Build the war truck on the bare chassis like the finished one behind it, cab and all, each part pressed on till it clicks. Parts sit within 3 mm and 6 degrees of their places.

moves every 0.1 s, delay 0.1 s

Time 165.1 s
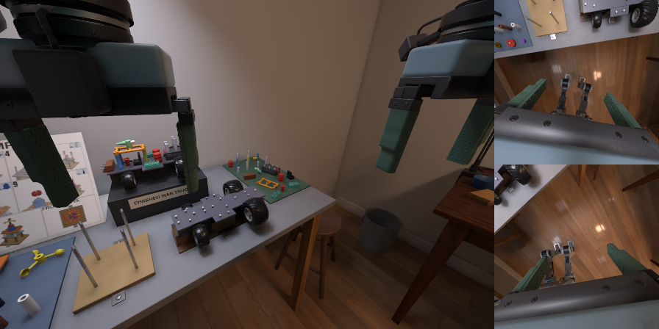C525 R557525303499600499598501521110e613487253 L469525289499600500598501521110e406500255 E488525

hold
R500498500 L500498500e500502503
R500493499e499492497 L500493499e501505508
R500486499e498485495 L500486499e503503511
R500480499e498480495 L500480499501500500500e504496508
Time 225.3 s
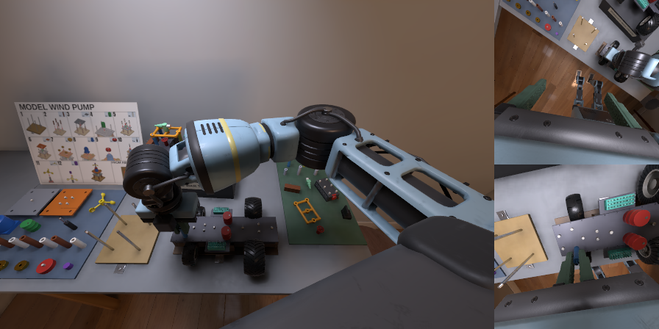C545 R457609298499600499600501503010e533549319 L424519270499600500594501535110e377502222 E480545

R504516502500501498500
hold
hold
R503508501e499499500
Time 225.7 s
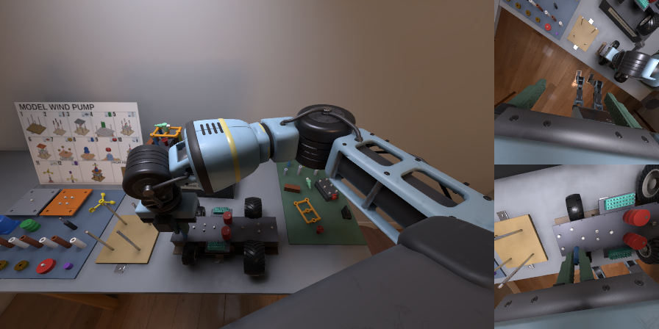C545 R457609298499600500600501502010e533549319 L424520270499600500594501535110e376502222 E480545

R501502500500500498510
R501500500500500499509
hold
hold
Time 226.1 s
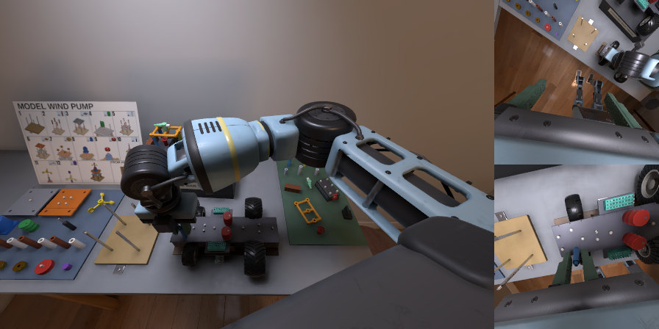C545 R458609298500600500600500502019e533547318 L425519270499600500594501535110e377502221 E480545

R499499499
R499492500
R500483500
R502473500
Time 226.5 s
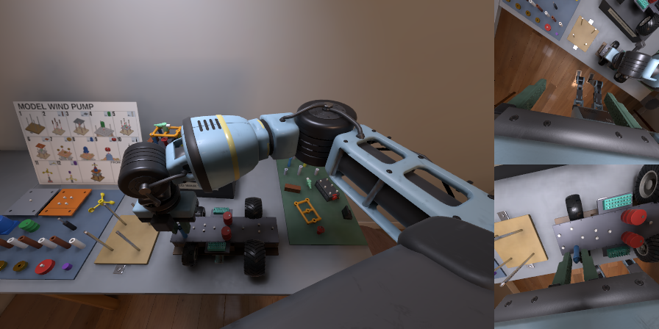C545 R458606298500600500600500502019e533547318 L425519270499600500594501535110e377502221 E480545

R505467502
R514471506500499499500
R524480510500498499539
R536491515500497500500
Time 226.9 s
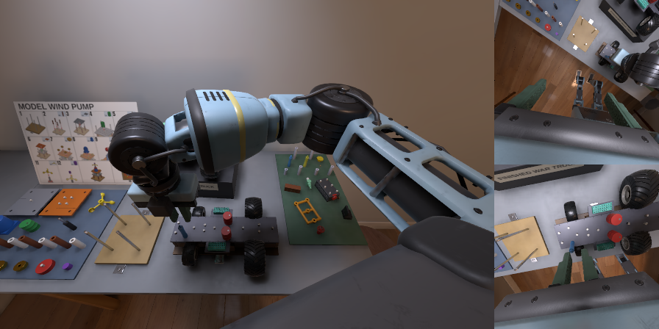C545 R462594299501600500600499503021e536540319 L425519270499600500594500535110e377502221 E480545

R545499519500496500500
R550505521500496500500
R551507521499496500500
R551508521499496500500
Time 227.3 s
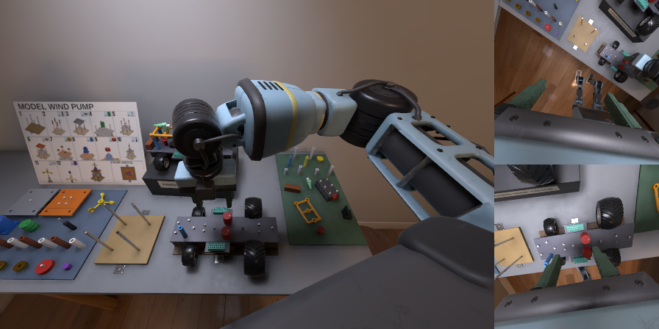C545 R479593307500600500600500508058e555540323 L425519270499600500594500535110e377502221 E480545

R551508522500496499500e553503497
R551507522500497499500e552500493
R551507521500497500500e550502489
R551507521500496500500e551504485
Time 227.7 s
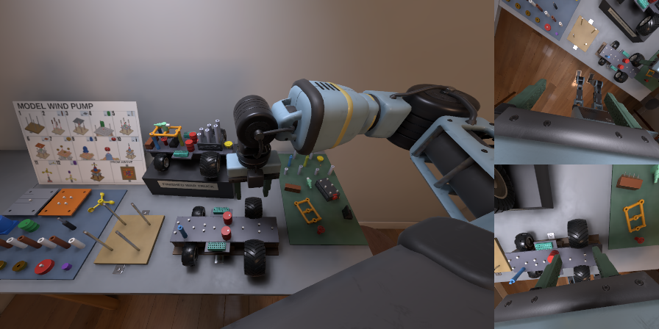C545 R504596318500600500599500514058e579541322 L425519270499600500594500535110e377502221 E480545

R551508521500496499500e547504483
R550508522500496499500e543503481
R550510522500496500500e542505478
R550511522500496500500e538504477
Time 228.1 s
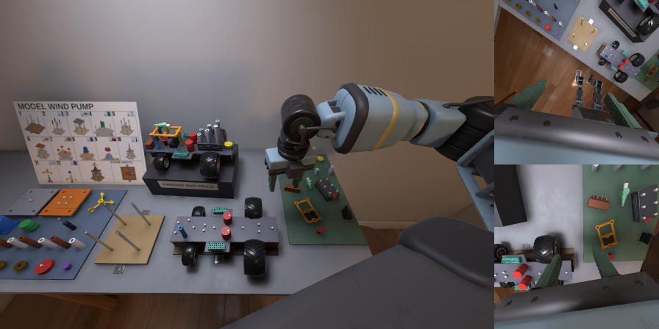C545 R524600326501600499598499520058e600543315 L425519270499600500594501535110e377502221 E480545

R550514521500496500500e533504477
R549515521500496500500
R549516520500496499500
R549516520500496499500
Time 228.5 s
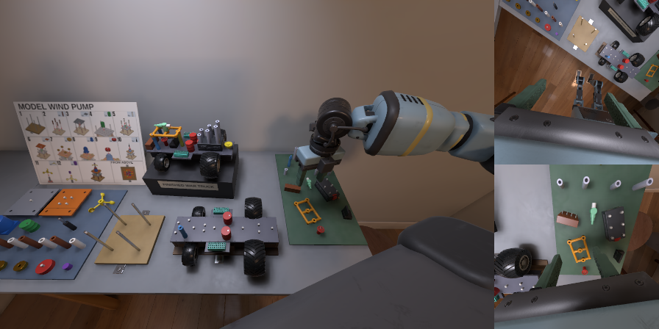C545 R548607337500600499596500527058e616545304 L424519270499600500594500535110e377502221 E480545

R548516520501496500500
R540519518501497500500
R530521513500498500500
R517519508
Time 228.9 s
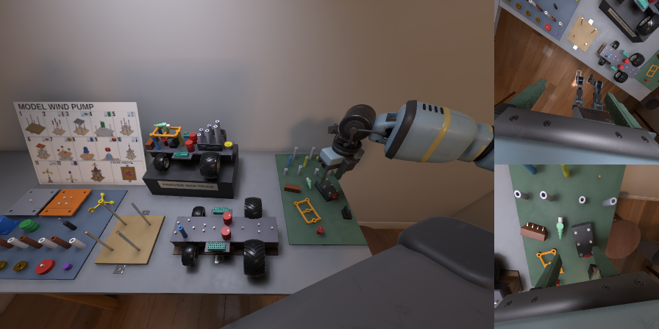C545 R567615346500600499595500532058e624547296 L424519270499600500594501535110e377502221 E480545

R507516503
R502509501
hold
hold
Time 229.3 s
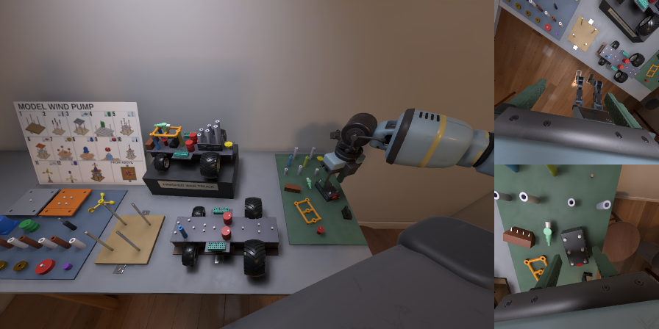C545 R570620347500600499595500532058e625549295 L424519270499600500594501535110e377502221 E480545

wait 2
R499505500500499499500
R498510500
R498516500
R500519500
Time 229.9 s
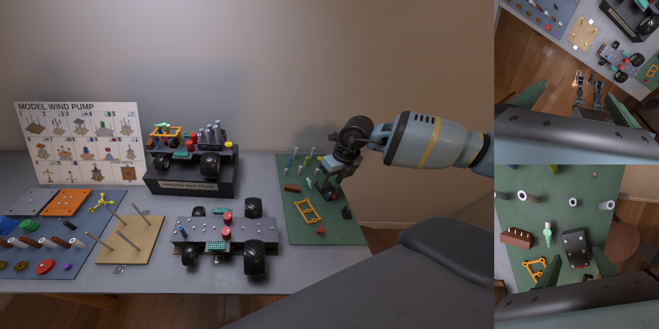C545 R570622347501600499594499533058e625550296 L425519270499600500594501535110e377502221 E480545

R501516500
R500511500e498500502
R500506500e499499501
Re500500500
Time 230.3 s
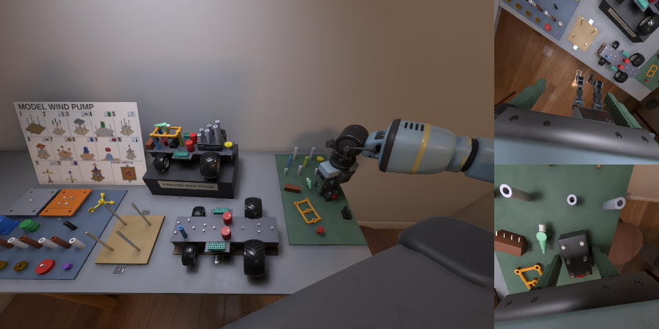C545 R570630347501600499594499533058e624551297 L425519270499600500594501535110e377502221 E480545

hold
R500500500500499500460
R500500500500500500460
R500500500500500500460
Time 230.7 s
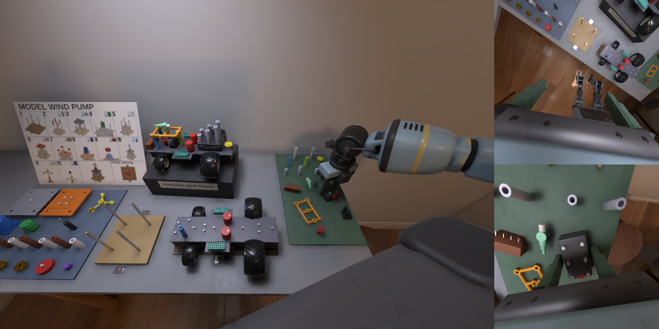C545 R570630347501600499594499533053e624551297 L424519270499600500594501535110e377502221 E480545

R500500500500500500490
R500500500500500500490
R500500500500500500490
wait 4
R499492500500501500500
R498484499500504500500
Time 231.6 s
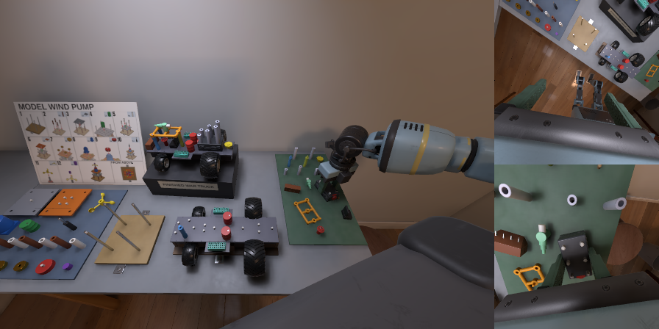C545 R570630347501600499594499533043e624551297 L424519270499600500594501535110e377502221 E480545

R493479496500510500500
R487478492500515500500
R476479486500522500500
R466482480500527500500
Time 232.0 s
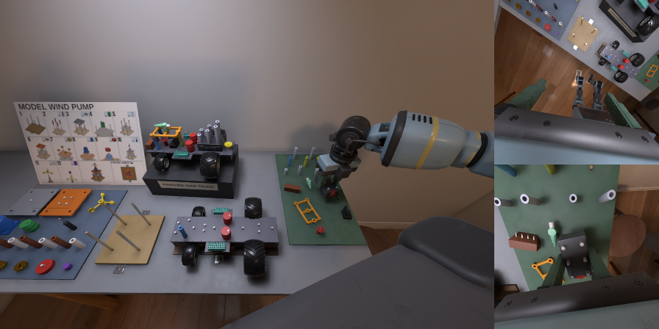C545 R567622345501600499598499520043e624549297 L424519270499600500594501535110e377502221 E480545

R459482476500531500500e488495513
R456482474500534501500e484494516
R455481473500535501500
R455482472499535500500
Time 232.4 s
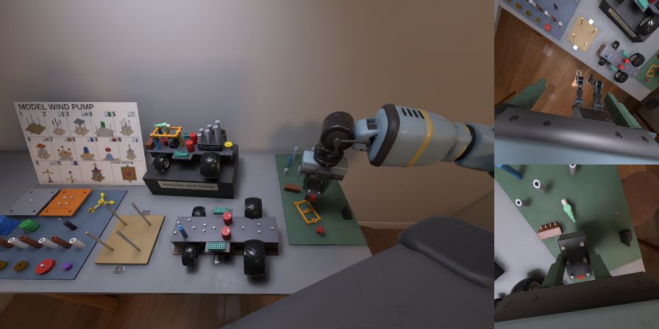C545 R548612334501600500595499468043e619548302 L424519270499600500594501535110e377502221 E480545

R455483471499535500500
R454486471500535500500
R453489470500535500500e461496524
R453492470500534500500
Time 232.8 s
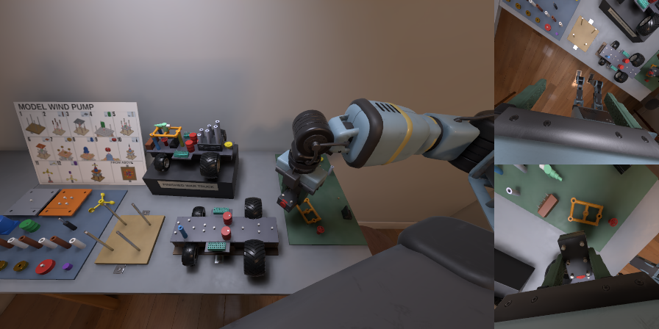C545 R530606322501600500571499429043e607547311 L424519270499600500594501535110e377502221 E480545

R453493471500534501500
R454495472500533501500
R462497476500528500500
R470499482500521500500
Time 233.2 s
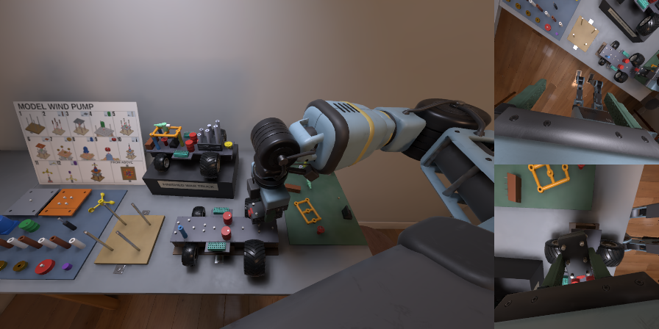C545 R508602308501600500523499403043e587547320 L425519270499600500594501535110e377502221 E480545

R481506489499514501500e479502504
R491514494499509501500
R497516498500505500500
R500515500
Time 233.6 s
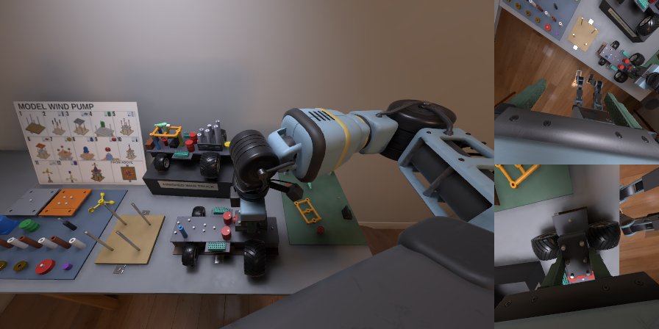C545 R501606303500600499503499400043e576548323 L425519270499600500594501535110e377502221 E480545

R500509501
hold
hold
hold
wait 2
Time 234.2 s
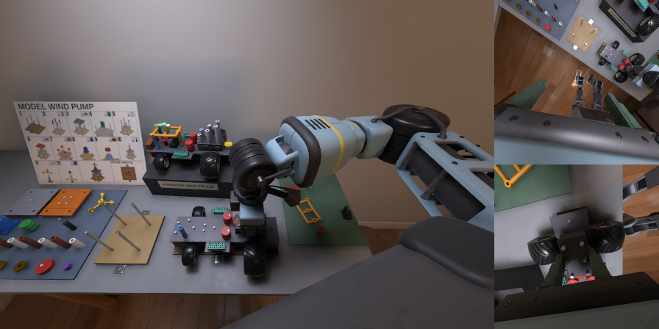C545 R501609303501600499503499400043e576550322 L425519270499600500594501535110e377502221 E480545

hold
R501503500
R501506500
R501507500
R500507501
R501509501
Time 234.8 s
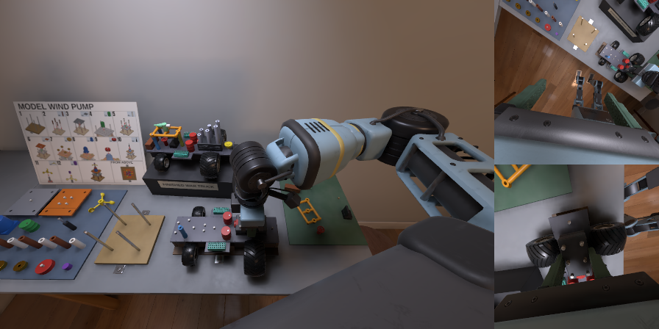C545 R501611303501600499503499400043e576552322 L425519270499600500594501535110e377502221 E480545

R502511500
R503512500
R504516500
R504517501
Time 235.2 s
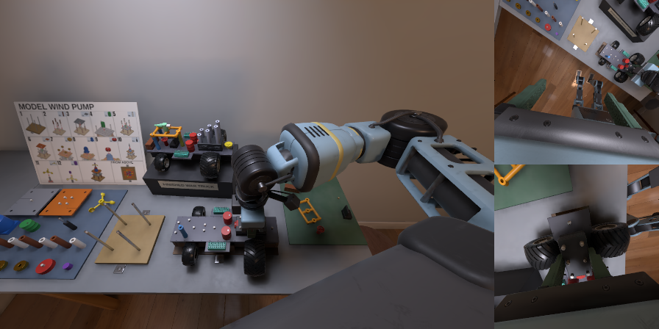C545 R501613304500600499503499400043e577553322 L425519270499600500594501535110e377502222 E480545

hold
hold
R502509500
R501503499499500498510
R500501499499500498508
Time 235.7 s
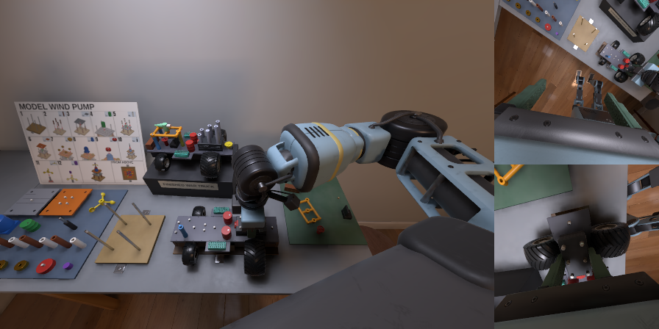C545 R501613304500600499503499400043e577553323 L424519270499600500594500535110e377502222 E480545

hold
hold
R500498500
R500492501
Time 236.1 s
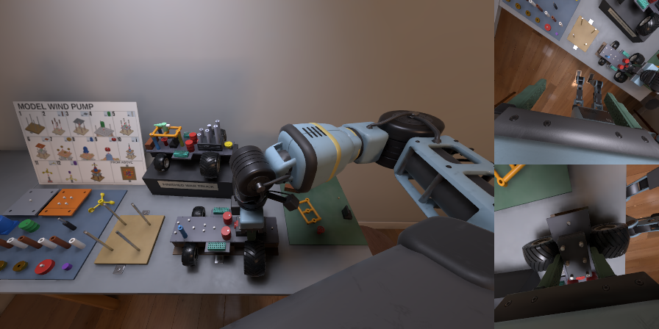C545 R501614303501600498503498400051e576553322 L425519270499600500594501535110e377502221 E480545

R500485501
R502479501
R504477503500500500490e505485500
R510484511e513487498
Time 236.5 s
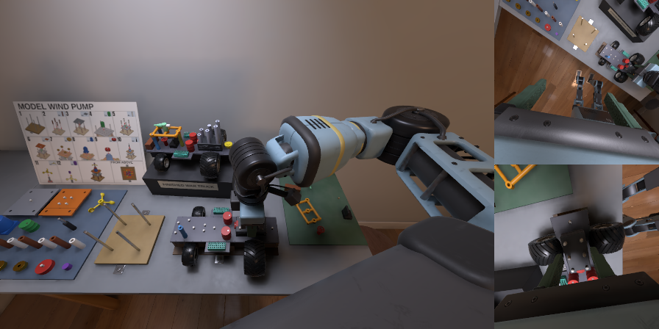C545 R501609303501600498503498400051e576550322 L425519270499600500594501535110e377502221 E480545

R518493520
R526499529500500500500
R531501534
R534502537
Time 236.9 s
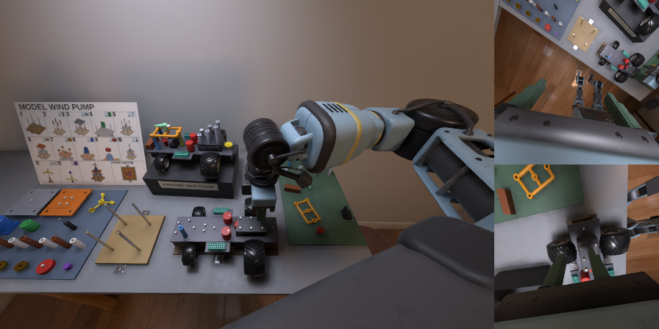C545 R508604312501600499503499400041e585547321 L424520270499600500594501535110e377502221 E480545

R535503539
R535505540
R535506539
R535506539501500500500e521498489
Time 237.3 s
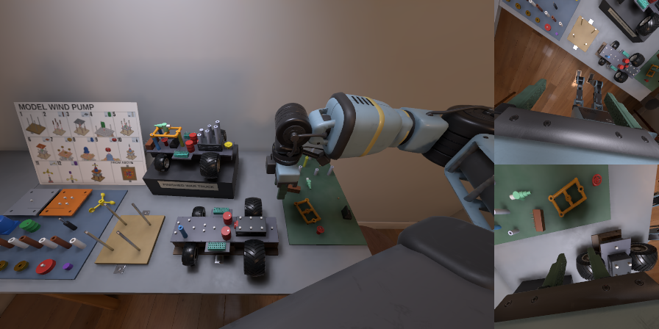C545 R521605327501600498503498400041e599548315 L424520270499600500594501535110e377502221 E480545

R535506539e518497490
R535505539
R535505539
R535506539
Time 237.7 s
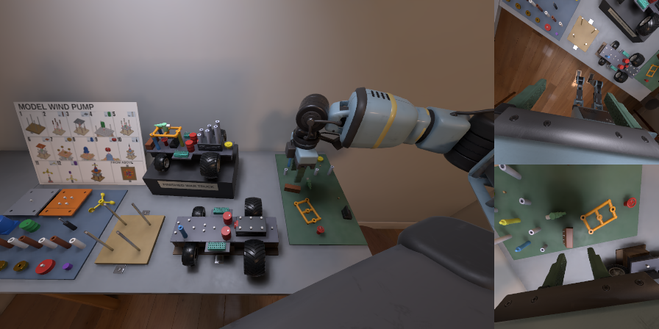C545 R538608346501600499503499400041e607547311 L424519270499600500594501535110e377502221 E480545

R535506539
R535506539
R534506539
R534506539501500500500
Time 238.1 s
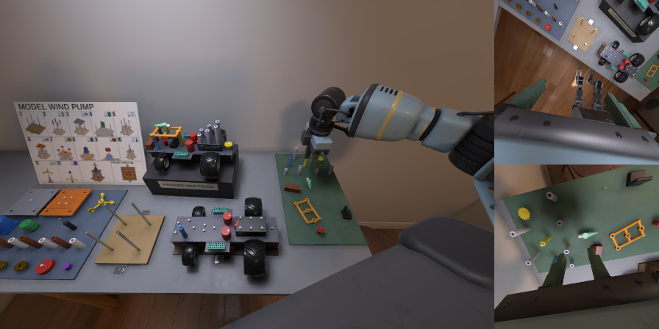C545 R554610364501600498503498400041e608548310 L424519270499600500594501535110e377502221 E480545

R534507539
R532511536
R528515532
R519521523
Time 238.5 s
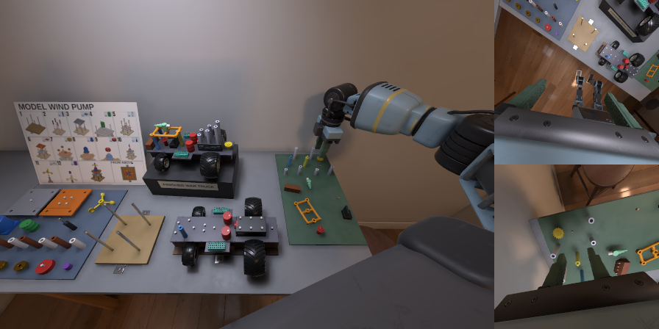C545 R569614381501600499503499400041e604550313 L424519270499600500594501535110e377502221 E480545

R511526514
R505523508
R503515504
R501508502
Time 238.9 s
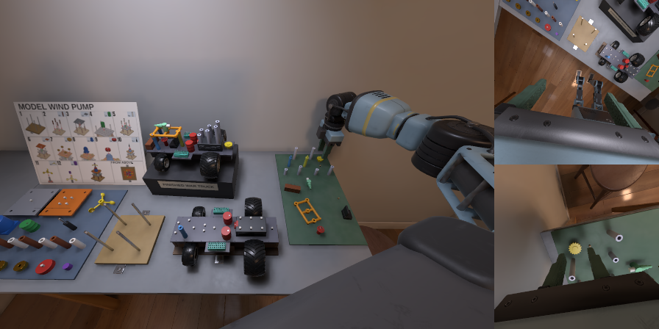C545 R575624388501600499503499400041e597555316 L424519270499600500594501535110e377502221 E480545

hold
hold
hold
hold
R500505499
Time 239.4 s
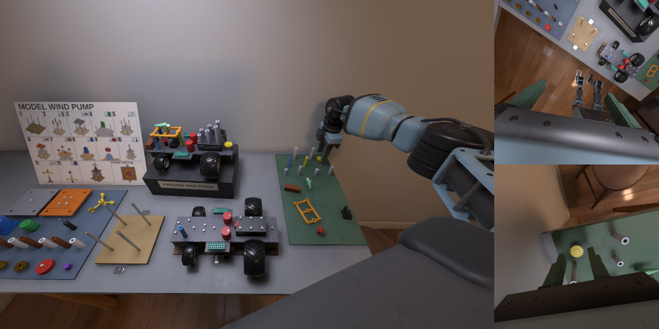C545 R575626389501600499503499400041e596556316 L424519270499600500594501535110e377502221 E480545

R500510499
R500512499500500501500
R499510500
R499506500
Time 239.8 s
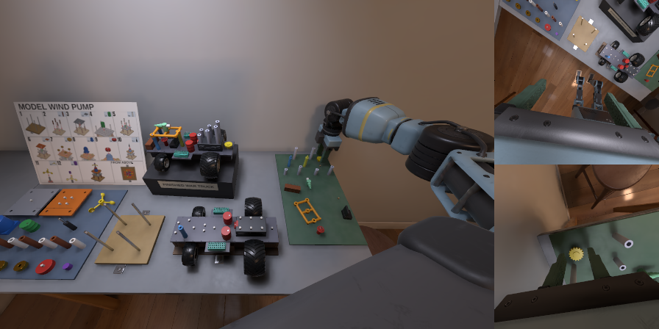C545 R575629388501600499503499400041e596557316 L424519270499600500594501535110e377502221 E480545

hold
hold
R501500500500500500460
hold
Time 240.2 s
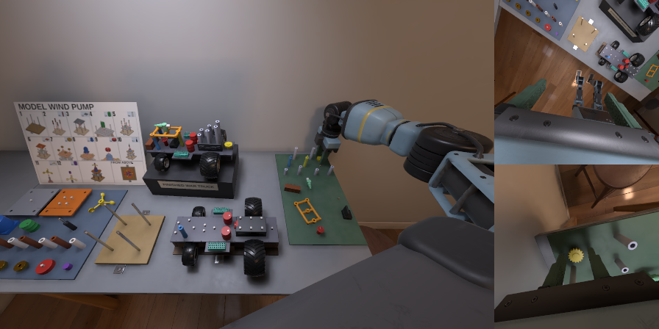C545 R575631388500600499503499400041e595558316 L424519270499600500594501535110e377502221 E480545

hold
hold
hold
hold
R499493500
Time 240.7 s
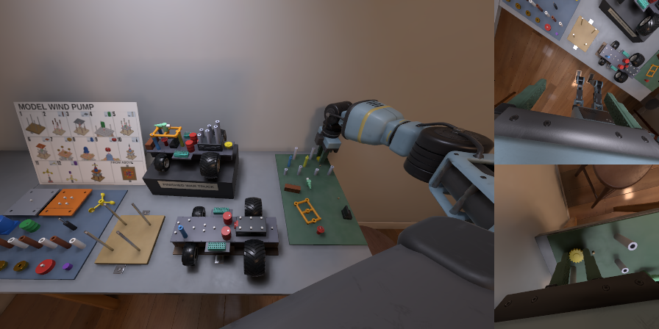C545 R575631388500600499503499400025e595558316 L424519270499600500594501535110e377502221 E480545

R499484498e507489499
R496474495
R493468490
R486470481
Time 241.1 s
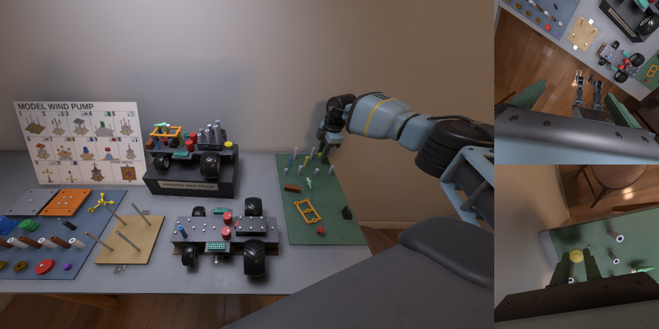C545 R574622387500600499503499400025e598554315 L425519270499600500594501535110e377502221 E480545

R480477472
R474484464
R470490459
R468494456
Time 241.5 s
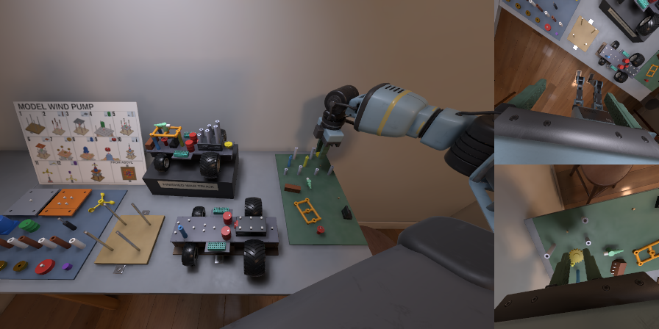C545 R566613376500600500503500400025e608549310 L425519270499600500594501535110e377502221 E480545

R468495456
R468495456e506496496
R467494456e503495498
R467494456
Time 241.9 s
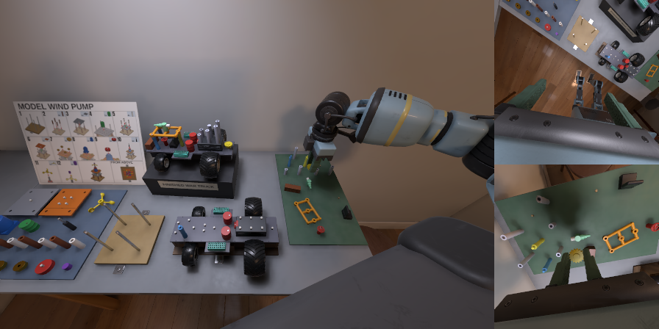C545 R551610354500600500503500400025e613548307 L425519270499600500594501535110e377502221 E480545

R467495456
R467496456499499500500
R468495457
R468494457
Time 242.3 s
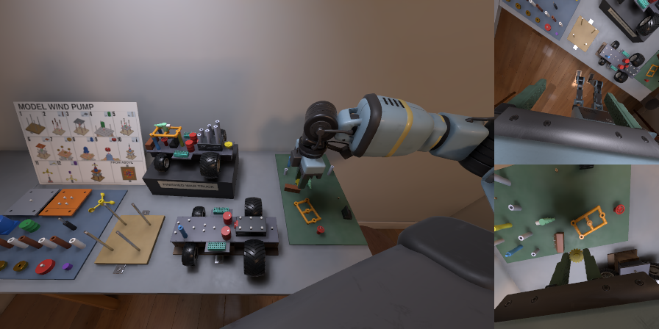C545 R537608334500600500504500400025e611548308 L424519270499600500594501535110e377502221 E480545

R468494457e482497512
R468494457
R469495459
R473496464
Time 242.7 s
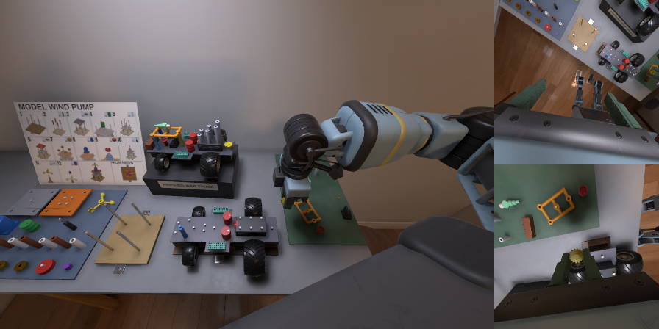C545 R523605315500600500504500400025e603547314 L424519270499600500594501535110e377502221 E480545

R479497471
R486503481
R492510490
R497514496
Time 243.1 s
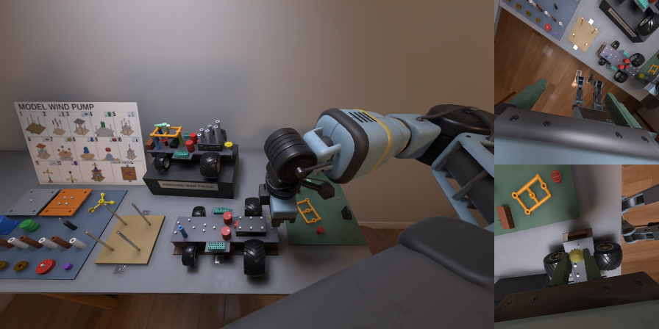C545 R515605304500600500504500400025e593548318 L424520270499600500594501535110e377502221 E480545

R500514499500499501500
R500509500
R500503500500500500500
hold
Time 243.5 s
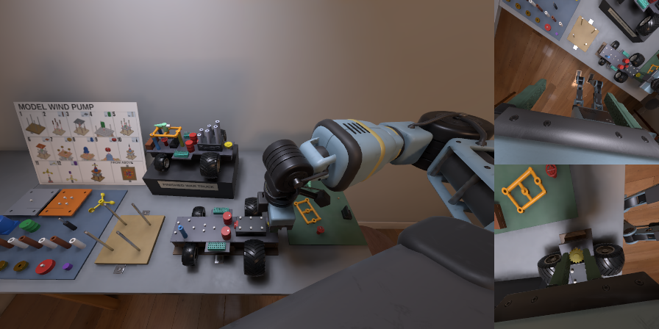C545 R515610303499600499505499400025e592551318 L424519270499600500594501535110e377502221 E480545

hold
hold
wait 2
R500503501e500496501
R501506501e501499500
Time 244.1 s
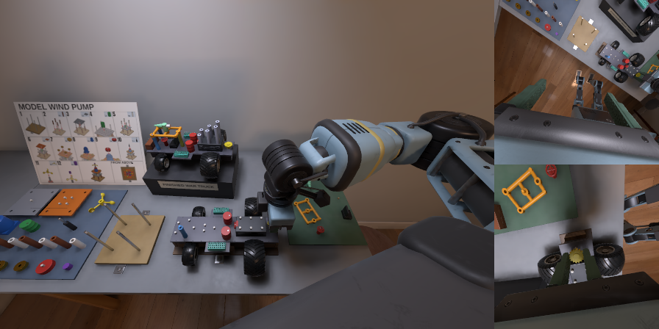C545 R515610304500600499504499400025e592551318 L424519270499600500594501535110e377502221 E480545

R501507500
R501507500
R501510500
R502512501
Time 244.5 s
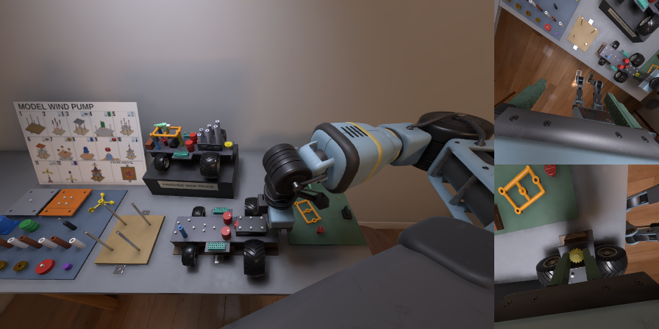C545 R515613304499600499504499400025e592552318 L425519270499600500594501535110e377502221 E480545

R503513501
R504515502
R504516502
hold
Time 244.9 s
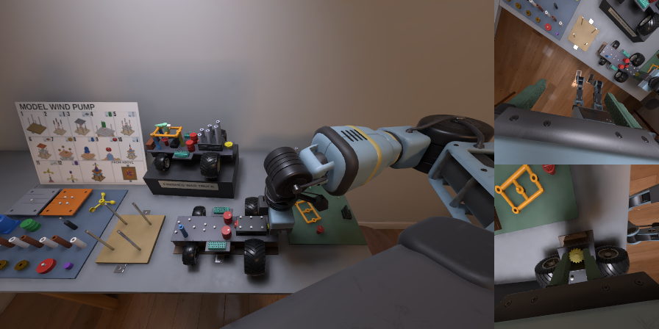C545 R515614304498600500504500400025e593553318 L424519270499600501594500535110e377502222 E480545

hold
hold
R502508501
R501502501500500498510
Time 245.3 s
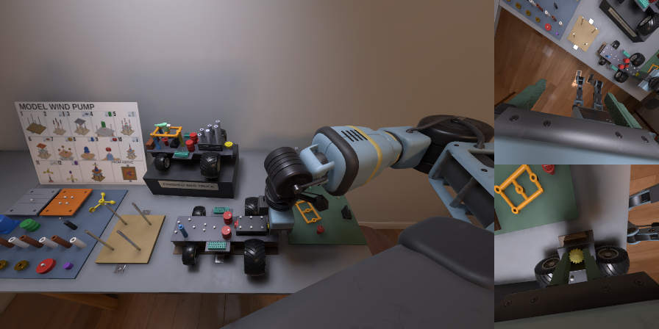C545 R515614304498600500504500400025e593553318 L424519270499600500594500535110e377502222 E480545

R500500501500500499509
hold
hold
R500498499
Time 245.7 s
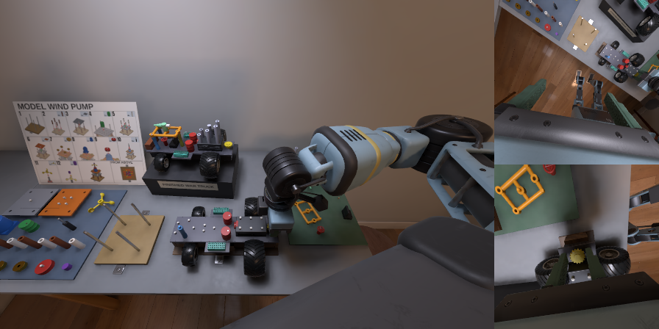C545 R515614304499600499504499400034e592553318 L425519270499600500594501535110e377502221 E480545

R500493500
R500487500
R501482500500498500500
R503481500500496500504
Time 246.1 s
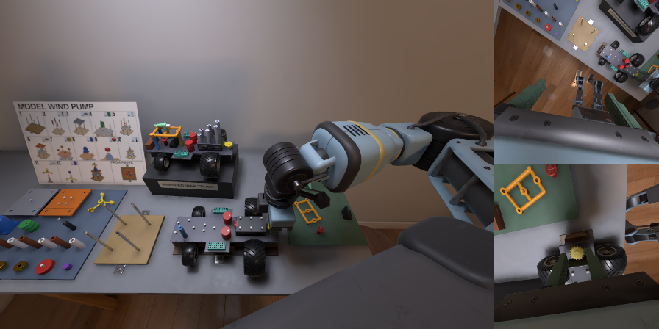C545 R515610304499600500505500400034e592552318 L425519270499600500594501535110e377502221 E480545

R510489502500493500500
R517499505500489500500
R527505508500484500500e530497486
R536508511500479500500e537497480
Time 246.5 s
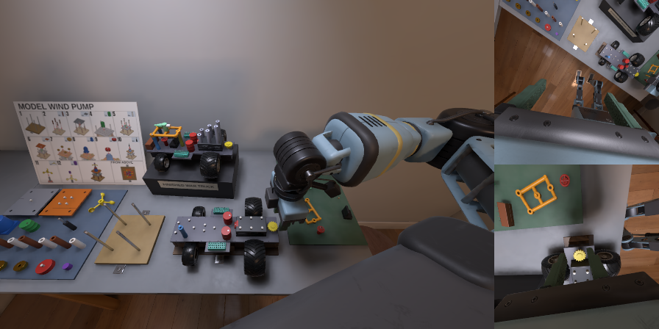C545 R521607305499600500518500402038e597549316 L425519270499600500594501535110e377502221 E480545

R543509513500474499500e541498475
R547511514500471499500e544501469
R548511515500470500500e542499465
R548511514500469500500
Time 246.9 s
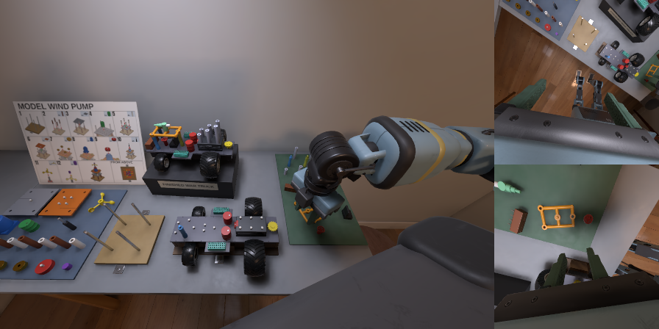C545 R540611311500600499555500417038e615548305 L425519270499600500594500535110e377502221 E480545

R547511514500469500500
R547512514500469500500
R547511514501470499500
R545510513501471499500
